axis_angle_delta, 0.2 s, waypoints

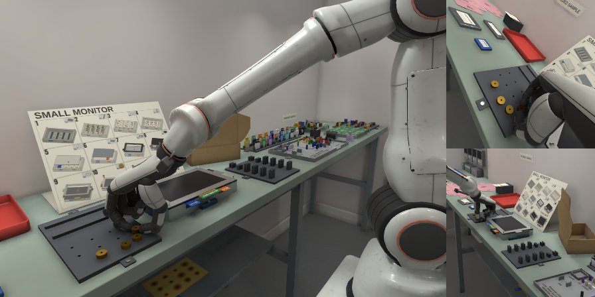R 526 277 6, 3 2 -100, 86 50 4, 6, tips 24 47 154, 25 86 156, 9 61 105, -14 57 94, -30 55 84. Base. Camera 11 531 339, 66 -71 -25, -73 -68 -2

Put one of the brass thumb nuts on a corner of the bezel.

position: 0.0 0.0 0.0; rotation: -0.83 0.46 0.30 0.1; gripper: 0.1; thumb: 0.1 0.3 -0.1; index: 0.1 -0.4 -0.1; middle: 0.0 -0.1 -0.5; ring: 0.0 0.0 -0.4; little: 0.1 0.0 -0.4
base: 0.0 0.0 0.0
